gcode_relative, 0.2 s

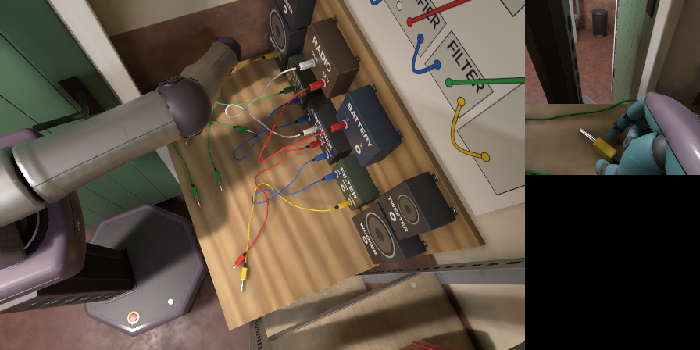R 409 225 17, -18 -51 -84, -94 34 0, 15, tips 15 25 124, 15 67 125, 6 43 74, -10 41 66, -21 39 60. Base. Camera 404 -234 892, 15 27 -95, 92 -38 4

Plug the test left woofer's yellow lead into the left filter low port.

G91 G1 X0.4 Y-0.1 Z-1.4 A0.0 B0.0 C0.0 S14.8
